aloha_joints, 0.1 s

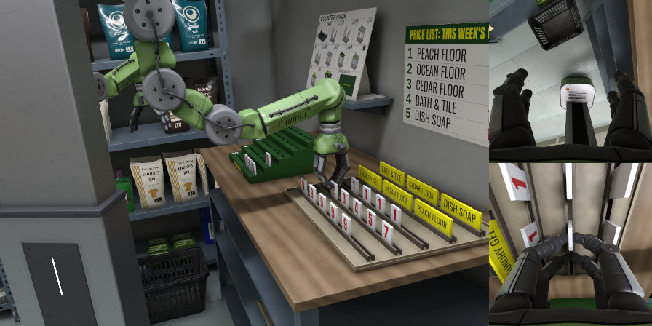R joints 64 3 36 65 133 130 -45, 276 -602 63, 0 0 -100, -40 92 0, 3, tips 18 -9 147, 18 10 147, -18 7 147, -18 -6 147. L joints -10 34 31 40 48 -132 148, 639 102 167, 0 0 -100, 0 -100 0, 126, tips 18 74 147, 18 -74 147, -18 -74 147, -18 74 147. Torso joints 790. Base. Camera -852 -596 503, 93 20 -31, 18 -98 -9
[-0.168, 0.585, 0.547, 0.696, 0.845, -2.308, 2.584, 1.00, 0.018, 0.074, 0.147, 0.018, -0.074, 0.147, -0.018, -0.074, 0.147, -0.018, 0.074, 0.147, 1.124, 0.051, 0.623, 1.133, 2.322, 2.271, -0.787, 0.02, 0.018, -0.009, 0.147, 0.018, 0.010, 0.147, -0.018, 0.007, 0.147, -0.018, -0.006, 0.147, 0.790, 0.000, 0.000, 0.000]

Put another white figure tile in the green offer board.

[-0.168, 0.585, 0.548, 0.696, 0.846, -2.308, 2.584, 1.00, 0.018, 0.074, 0.147, 0.018, -0.074, 0.147, -0.018, -0.074, 0.147, -0.018, 0.074, 0.147, 1.124, 0.051, 0.624, 1.134, 2.323, 2.271, -0.787, 0.00, 0.018, 0.003, 0.142, 0.018, -0.007, 0.139, -0.018, -0.007, 0.140, -0.018, 0.008, 0.139, 0.790, 0.000, 0.000, 0.000]
